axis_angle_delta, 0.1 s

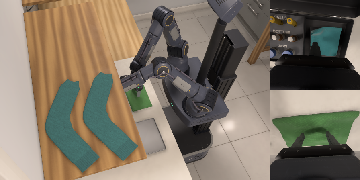R 371 -77 27, 0 0 -100, 0 -100 0, 77. L 656 75 73, 28 0 -96, 0 -100 0, 0. Base. Camera 724 866 1466, -20 -54 -82, -95 30 3

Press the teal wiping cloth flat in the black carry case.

right position: 0.0 0.0 0.0; rotation: -0.03 -0.38 0.92 0.1
left position: 0.2 0.1 -1.1
